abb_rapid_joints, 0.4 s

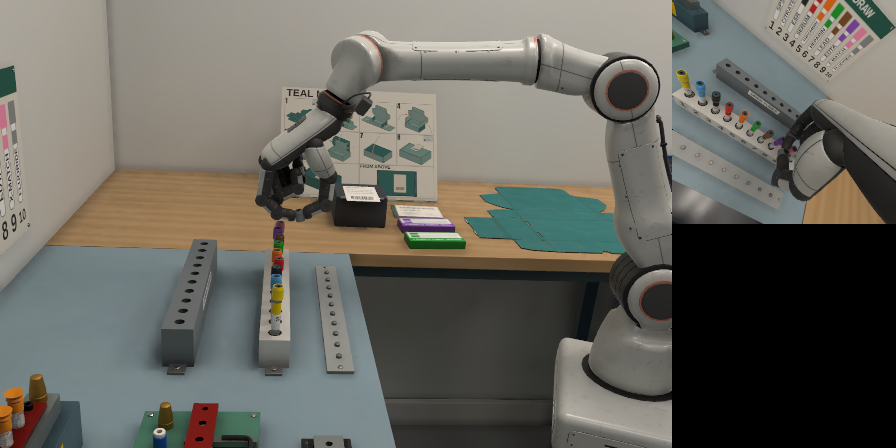R joints -11 13 81 -12 69 -33, 660 159 135, -14 -6 -99, 91 39 -15, 2, tips 25 50 154, 26 82 156, 9 64 89, -14 60 80, -31 59 73. Torso joints 337. Camera 268 1183 514, 29 -90 -33, -95 -32 6
MoveAbsJ [-11.1,13.3,80.7,-12.2,68.5,-32.8], vmax, fine, tool0;
g_MoveTo 1.8;
Set_thumb [24.8,49.7,154.2];
Set_index [25.7,81.8,156.1];
Set_middle [9.1,63.7,89.1];
Set_ring [-14.1,60.2,79.9];
Set_little [-30.8,59.0,72.6];
Set_torso [337.0];

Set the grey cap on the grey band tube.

MoveAbsJ [-6.8,28.0,59.8,-18.1,84.0,-41.5], vmax, fine, tool0;
g_MoveTo 0.4;
Set_thumb [25.5,55.7,150.9];
Set_index [26.8,75.2,153.1];
Set_middle [9.1,63.8,89.1];
Set_ring [-14.3,60.6,79.5];
Set_little [-30.3,59.0,72.5];
